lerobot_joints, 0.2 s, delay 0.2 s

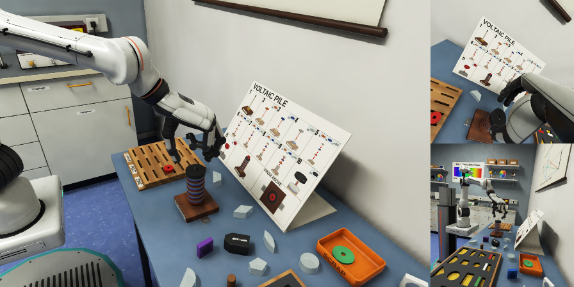R joints 33 -4 106 4 52 -44, 552 -236 171, 0 -1 -100, 98 -19 0, 60, tips 21 26 177, 34 107 178, 9 107 178, -14 57 93, -30 55 84. Torso joints 350. Camera 326 -806 576, 39 76 -52, 90 -45 2
{"j1.pos": 32.7, "j2.pos": -4.2, "j3.pos": 105.8, "j4.pos": 4.3, "j5.pos": 51.9, "j6.pos": -44.4, "grip.pos": 44, "thumb_x.pos": 21.4, "thumb_y.pos": 25.7, "thumb_z.pos": 176.6, "index_x.pos": 34.3, "index_y.pos": 106.6, "index_z.pos": 178.0, "middle_x.pos": 8.6, "middle_y.pos": 107.0, "middle_z.pos": 177.8, "ring_x.pos": -14.1, "ring_y.pos": 56.6, "ring_z.pos": 93.3, "little_x.pos": -30.2, "little_y.pos": 55.4, "little_z.pos": 84.1, "t1.pos": 350.2}

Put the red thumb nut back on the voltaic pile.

{"j1.pos": 27.1, "j2.pos": -9.1, "j3.pos": 114.2, "j4.pos": 5.4, "j5.pos": 47.3, "j6.pos": -42.1, "grip.pos": 44, "thumb_x.pos": 21.4, "thumb_y.pos": 25.6, "thumb_z.pos": 176.6, "index_x.pos": 34.2, "index_y.pos": 106.6, "index_z.pos": 178.0, "middle_x.pos": 8.6, "middle_y.pos": 107.0, "middle_z.pos": 177.7, "ring_x.pos": -14.2, "ring_y.pos": 56.5, "ring_z.pos": 93.4, "little_x.pos": -29.8, "little_y.pos": 55.4, "little_z.pos": 84.2, "t1.pos": 350.2}
